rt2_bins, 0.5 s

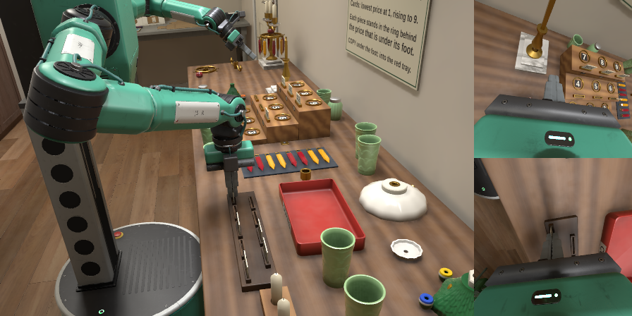R 372 -404 802, 1 0 -100, 100 -2 1, 1. L 562 355 945, 66 -26 -70, -8 -96 27, 0. Base. Camera 304 -1229 1313, 9 89 -46, 99 -14 -6

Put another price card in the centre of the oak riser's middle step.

0 129 131 169 130 128 128 255 128 128 128 128 128 128 254 128 128 128
